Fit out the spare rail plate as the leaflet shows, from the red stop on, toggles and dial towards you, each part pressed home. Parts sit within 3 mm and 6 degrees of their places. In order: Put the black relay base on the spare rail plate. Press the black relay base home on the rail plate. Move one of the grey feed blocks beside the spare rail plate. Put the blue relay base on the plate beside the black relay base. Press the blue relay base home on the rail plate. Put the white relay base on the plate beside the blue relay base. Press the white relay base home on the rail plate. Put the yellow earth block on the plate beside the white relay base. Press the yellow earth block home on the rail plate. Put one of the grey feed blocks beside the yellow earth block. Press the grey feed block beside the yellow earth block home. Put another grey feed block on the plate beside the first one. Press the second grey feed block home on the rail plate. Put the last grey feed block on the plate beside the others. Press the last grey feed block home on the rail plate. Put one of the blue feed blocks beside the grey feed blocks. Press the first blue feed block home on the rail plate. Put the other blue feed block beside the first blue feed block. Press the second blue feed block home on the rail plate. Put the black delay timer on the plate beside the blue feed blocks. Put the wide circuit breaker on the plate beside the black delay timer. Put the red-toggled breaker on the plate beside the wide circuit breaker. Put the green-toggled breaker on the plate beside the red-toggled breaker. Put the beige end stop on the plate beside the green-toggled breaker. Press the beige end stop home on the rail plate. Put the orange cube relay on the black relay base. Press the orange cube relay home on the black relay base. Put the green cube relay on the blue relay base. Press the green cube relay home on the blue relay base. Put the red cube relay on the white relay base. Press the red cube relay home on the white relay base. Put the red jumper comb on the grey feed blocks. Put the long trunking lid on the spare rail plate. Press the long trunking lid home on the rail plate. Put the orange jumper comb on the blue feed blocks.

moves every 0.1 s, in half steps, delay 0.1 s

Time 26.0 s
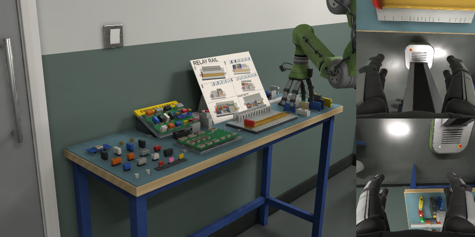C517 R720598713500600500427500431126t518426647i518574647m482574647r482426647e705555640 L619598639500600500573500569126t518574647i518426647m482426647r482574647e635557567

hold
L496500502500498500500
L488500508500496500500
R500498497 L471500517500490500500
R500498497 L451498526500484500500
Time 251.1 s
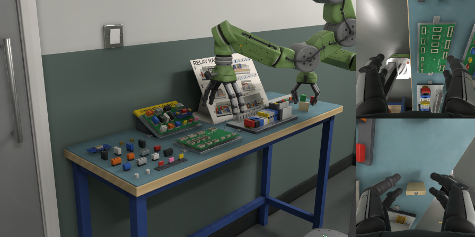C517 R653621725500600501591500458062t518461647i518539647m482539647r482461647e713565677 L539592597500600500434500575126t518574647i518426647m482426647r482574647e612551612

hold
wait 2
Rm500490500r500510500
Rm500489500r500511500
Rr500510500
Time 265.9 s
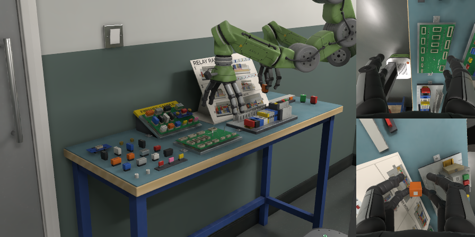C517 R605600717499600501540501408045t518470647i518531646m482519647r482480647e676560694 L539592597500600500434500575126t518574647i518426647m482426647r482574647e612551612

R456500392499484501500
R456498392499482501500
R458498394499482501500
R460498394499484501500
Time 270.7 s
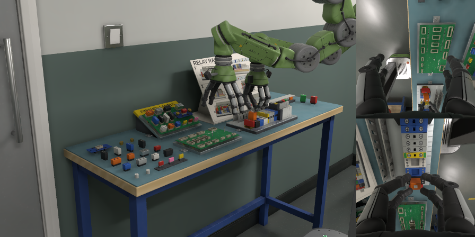C517 R580607654500600500568500427019t518484647i518520646m482517647r482486647e654555673 L539592597500600500434500575126t518574647i518426647m482426647r482574647e612551613

Rt500504500i500496500m500495500r500502500
R503500500i500496500m500496500
Ri500496500
R503502500i500496500
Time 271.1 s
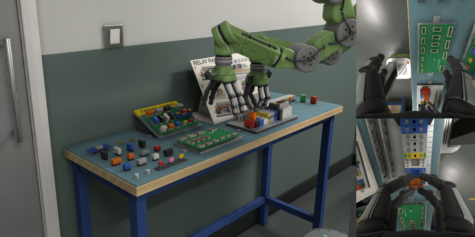C517 R580608655500600500568500427010t518490646i518515646m482511647r482490647e654555673 L539592597500600500434500575126t518574647i518426647m482426647r482574647e612551613

R503506500i500499500r500501500
R503514500t500504498i500495498m500494497r500507497
R506520500t500501500i500498500m500499500r500501500
R506522500m500501501r500499501
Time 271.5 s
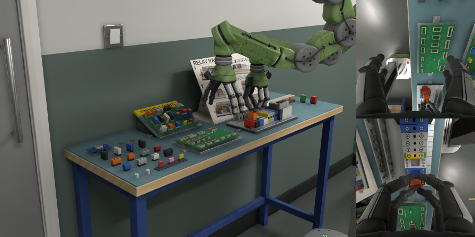C517 R580609655500600500568500427005t518491646i518512646m482509646r482492646e654555673 L539592597500600500434500575126t518574647i518426647m482426647r482574647e612551613

R507530501500500500500t500498501i500500501r500496502
R507538501m500503502
R510542501m500504502r500495502
R510542501m500505504r500496503
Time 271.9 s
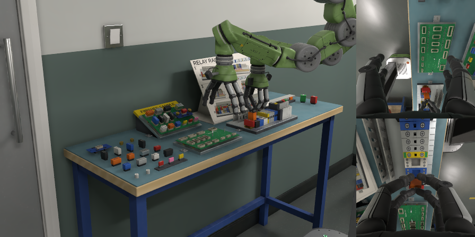C517 R579610654498600500568501427004t518490646i518510646m482507644r482492645e655556673 L540591597499600500434500575126t518574647i518426647m482426647r482574647e612551613

Rm500505505r500495504
Rm500506505r500495505
Rm500507506r500494506
R507536501t500496500i500504500m500512506r500489506
R506516500t500490500i500510500m500520506r500481506
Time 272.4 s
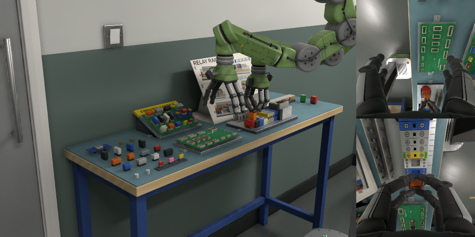C517 R580610655497600499568502427004t518490647i518510646m482507644r482492644e655556673 L540591597499600500434500575126t518574647i518426647m482426647r482574647e612551613

R504494501t500486500i500515500m500529505r500472505
R510478510t500484500i500517500m500538503r500463503
R519470524503498497500m500531501r500466500
R539460546500494500500m500504498r500494498
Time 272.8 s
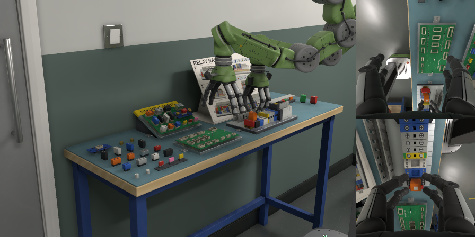C517 R580609655500600500569500427032t518475647i518524646m482531649r482470649e655556673 L539592597500600500434500575126t518574647i518426647m482426647r482574647e612551612

R557460568500490500500m500491498r500508498
R569474585500488500500m500489499r500512499
R573490594501488499500
R576500600501488499500m500497500r500504500
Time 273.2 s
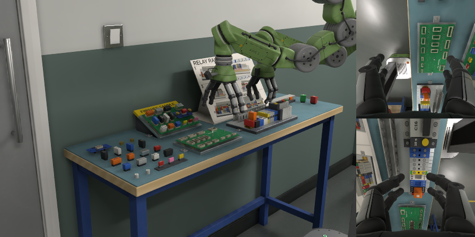C517 R589602667499600500573501431045t518470647i518530646m482533647r482466647e664559679 L539591597500600500434500575126t518574647i518426647m482426647r482574647e612551613

R573500600501486499500
R575502601501486499500
R576500600501486499500
R579500600501488499500
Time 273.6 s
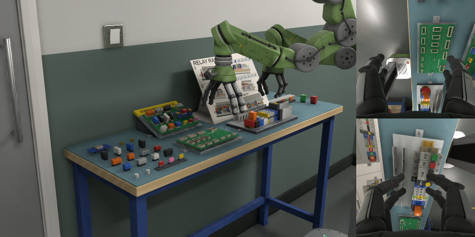C517 R604602688499600500579501438045t518470647i518530646m482531647r482469647e679562686 L539592597500600500434500575126t518574647i518426647m482426647r482574647e612551612

R578500601501488499500
R578500601501486499500
R578500601501486499500
R576500600501486499500
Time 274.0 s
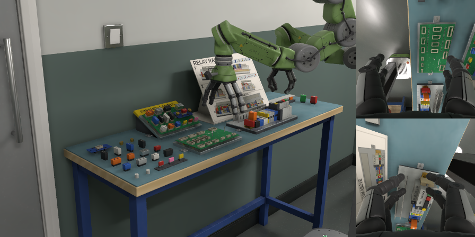C517 R620602708499600499584500446045t518470647i518530646m482531647r482470647e691562689 L539592597500600500434500575126t518574647i518426647m482426647r482574647e612551612

R578502601501486499500
R578504601503486500500
R578510601503488500500
R578518601501488499500
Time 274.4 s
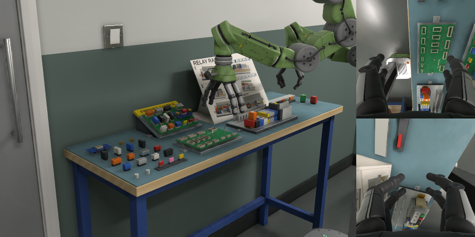C517 R635602729499600499589500454045t518470647i518530646m482531647r482470647e698560689 L539592597500600500434500575126t518574647i518426647m482426647r482574647e612551612

R578528601501486499500
R576538603501486499500
R575544601503486500500
R570540592503488500500
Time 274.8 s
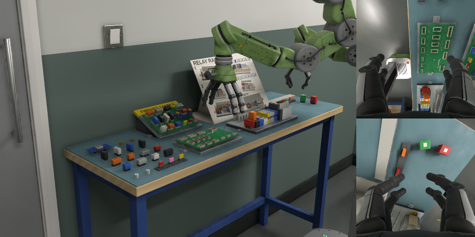C517 R650607749499600498593500463045t518470647i518530646m482531647r482470647e698561692 L539592597500600500434500575126t518574647i518426647m482426647r482574647e612551612

R561534578503490500500
R545524557501492499500
R529514536
R515506517
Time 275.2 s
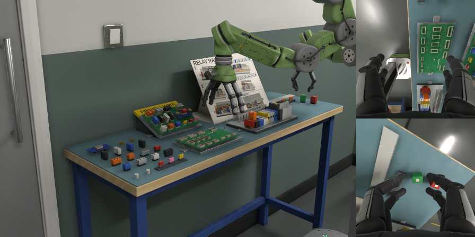C517 R662614765499600498595500470045t518470647i518530646m482531647r482470647e697561698 L539592597500600500434500575126t518574647i518426647m482426647r482574647e612551612

hold
R503500500503500500500
hold
hold
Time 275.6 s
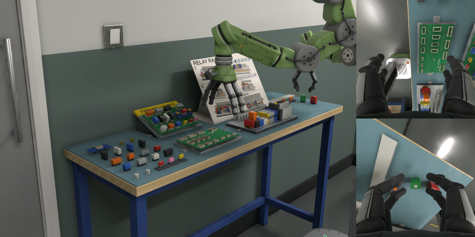C517 R664615768500600499595500470045t518470647i518530646m482531647r482470647e696562699 L539592597500600500434500575126t518574647i518426647m482426647r482574647e612551612

R501510501
R500522503501500499500
R500530503
R501528501
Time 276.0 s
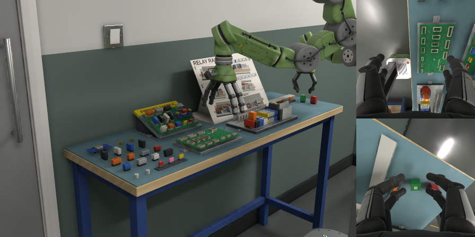C517 R664618768500600500595500470045t518470647i518530646m482531647r482470647e696562699 L539592597500600500434500575126t518574647i518426647m482426647r482574647e612551612

R501522499
R501516499
hold
R501502499
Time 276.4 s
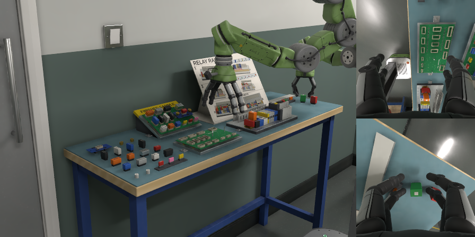C517 R663623768500600500595500470045t518470647i518530646m482531647r482470647e696564699 L539592597500600500434500575126t518574647i518426647m482426647r482574647e612551612

hold
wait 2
Rm500490500r500509500
Rm500491500
Rm500490500r500509500
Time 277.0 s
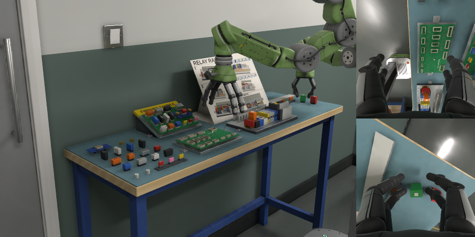C517 R663623768500600500595500470045t518470647i518530646m482526647r482474647e696564699 L539592597500600500434500575126t518574647i518426647m482426647r482574647e612551612

Rm500494500r500507500
hold
Rm500495499r500505500
Rm500492498r500507499
Rm500490498r500509498
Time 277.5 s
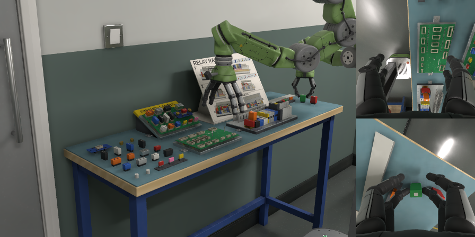C517 R663623768500600500595500470045t518470647i518530646m482521647r482480647e696564699 L539592597500600500434500575126t518574647i518426647m482426647r482574647e612551612

Rm500488497r500511497
Rm500487496r500513496
Rm500486495r500513495
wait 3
R495488490
R485472475500502500500
R469444454500506500500
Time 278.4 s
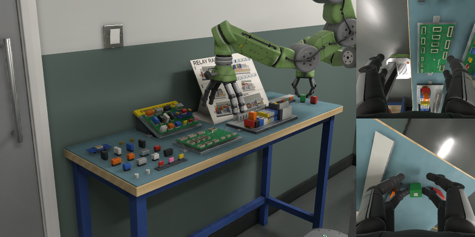C517 R663622768500600500595500470045t518470647i518530646m482519647r482480647e697564698 L539592597500600500434500575126t518574647i518426647m482426647r482574647e612551612

R454422432500510500500
R440410415500512500500
R432412403499514501500
R428432399499514501500
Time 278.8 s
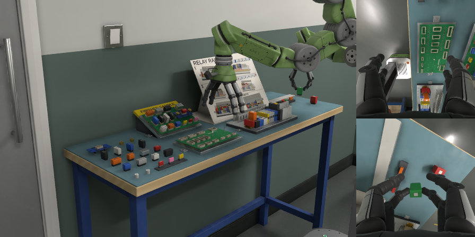C517 R654608755500600501593500464045t518470647i518531646m482519647r482480647e698561693 L539592597500600500434500575126t518574647i518426647m482426647r482574647e612551612

R428456399497514500500
R428480399497514500500
R428492399497514500500e493496493
R429500397497514500500e489496495
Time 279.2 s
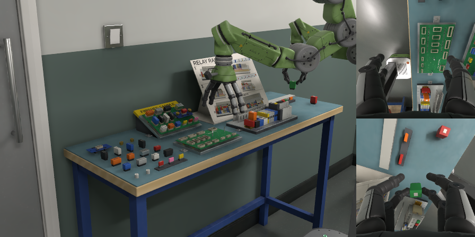C517 R639598735500600501589500455045t518470647i518531646m482519647r482480647e697558689 L539592597500600500434500575126t518574647i518426647m482426647r482574647e612551612

R429498397499514501500e477498498
R428500396499514501500e472500498
R428500396499514501500e462498497
R428498399499514501500e452498496
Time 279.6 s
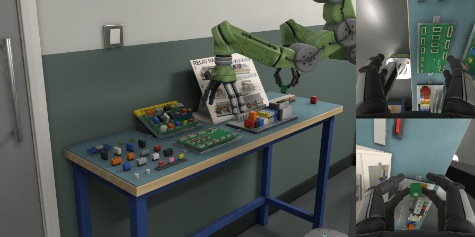C517 R624598714501600501585500447045t518470647i518531646m482519647r482480647e693557689 L539592597500600500434500575126t518574647i518426647m482426647r482574647e612551612

R429498397499514501500
R428498396497514503500
R428498396497514503500
R428500399497514500500
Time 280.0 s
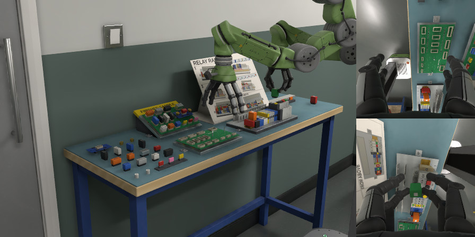C517 R609598693501600501579500439045t518470647i518530646m482519647r482480647e682557687 L539592597500600500434500575126t518574647i518426647m482426647r482574647e612551612

R431502399497514500500
R431514401499514501500
R437528407500514503500
R448544424499512501500
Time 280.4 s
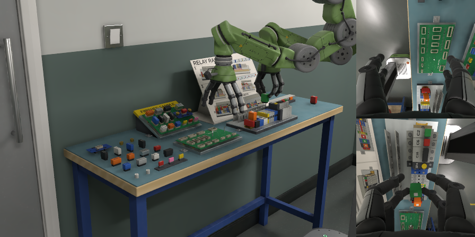C517 R594599672502600501573499431045t518470647i518530646m482519647r482480647e668557681 L539592597500600500434500575126t518574647i518426647m482426647r482574647e612551613

R463550446497508503500
R479544469
R493528487
R500514497
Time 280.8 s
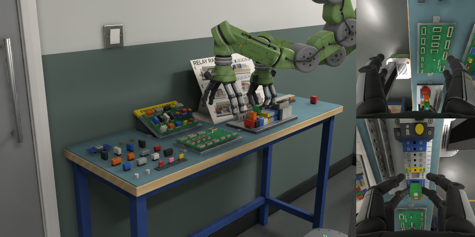C517 R586609660502600501568499427045t518470647i518531646m482519647r482480647e660557676 L539592597500600500434500575126t518574647i518426647m482426647r482574647e612551613

hold
hold
hold
R504502501500502500500
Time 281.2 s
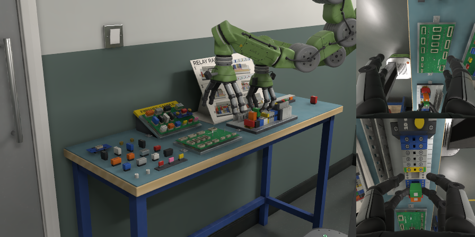C517 R586611660501600500568499427045t518470647i518531646m482519647r482480647e660558676 L539592597500600500434500575126t518574647i518426647m482426647r482574647e612551613

R503506503
R503506503
R504504501
R504506501
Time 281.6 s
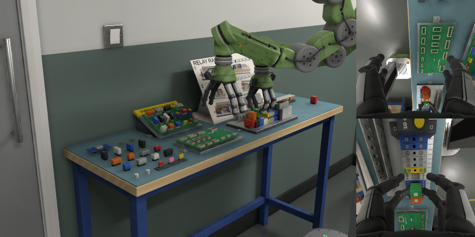C517 R586612660501600500568499426045t518470647i518531646m482519647r482480647e660558676 L539592597500600500434500575126t518574647i518426647m482426647r482574647e612551613

R503506500
R501504499
R501504499
hold
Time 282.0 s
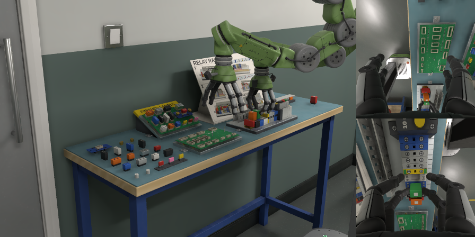C517 R586613660501600500568499426045t518470647i518531646m482519647r482480647e660559676 L539592597500600500434500575126t518574647i518426647m482426647r482574647e612551613

hold
Rm500509500r500491500
hold
Rm500508499r500491500
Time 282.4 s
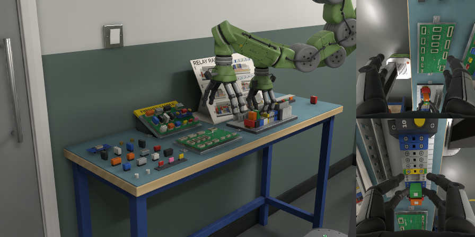C517 R586613660501600500568499426045t518470647i518531646m482520647r482479647e660559676 L539592597500600500434500575126t518574647i518426647m482426647r482574647e612551613

Rm500508500r500493500
Rm500504500r500497500
Rm500502500r500499500
Rm500499500r500501500
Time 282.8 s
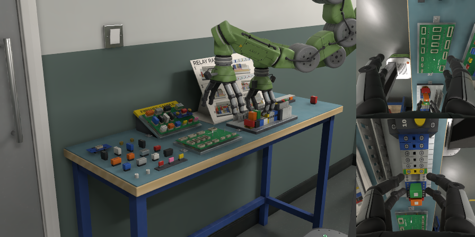C517 R585614660501600500568499426045t518470647i518531646m482530647r482470647e660559676 L539592597500600500434500575126t518574647i518426647m482426647r482574647e612551613

Rm500499500
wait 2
R503474500t500505500i500495500m500495500r500506500
R503454500
R503460500t500505500i500495500m500495500r500506500
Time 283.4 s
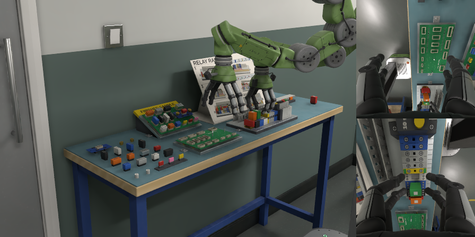C517 R586610660501600500568499426040t518472647i518528646m482527647r482473647e660558676 L539592597500600500434500575126t518574647i518426647m482426647r482574647e612551613

Rt500505500i500495500m500495500r500506500
R503498500t500505500i500495500m500495500r500506500
R500500500t500505500i500495500m500495500r500506500
R499500499t500505500i500495500m500495500r500506500
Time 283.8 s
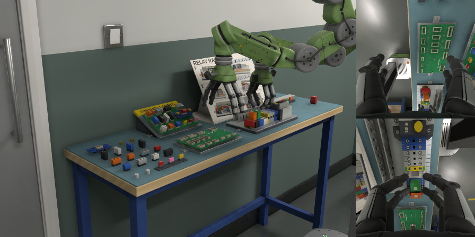C517 R586607660501600500568499426028t518479647i518522646m482521647r482480647e660557676 L539592597500600500434500575126t518574647i518426647m482426647r482574647e612551613

R500500497501498501500t500505500i500495500m500495500r500506500
Rt500505500i500495500m500495500r500506500
R503500497t500505500i500495500m500495500r500506500
R501500499499500501500t500505500i500495500m500495500
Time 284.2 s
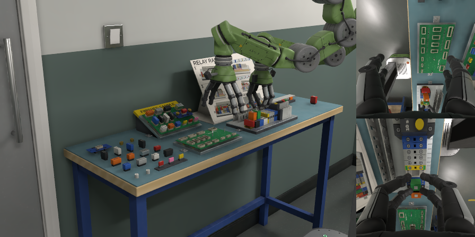C517 R585608660500600501568500427016t518485647i518517646m482516647r482487647e660557676 L539592597500600500434500575126t518574647i518426647m482426647r482574647e612551613

Rt500504500i500495500m500495500
R503502500i500495500
R503506500t500505498i500492497m500492497r500509496
R503514500t500501500i500498500m500499500r500500499
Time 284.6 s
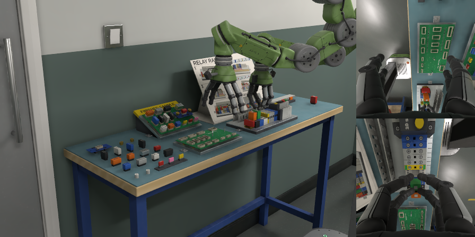C517 R585608659500600500568500427005t518490646i518511646m482510647r482491647e660557676 L539592597500600500434500575126t518574647i518426647m482426647r482574647e612551613

R503518500r500498500
R506522500
R507530501r500496502
R507536501m500503502r500495503
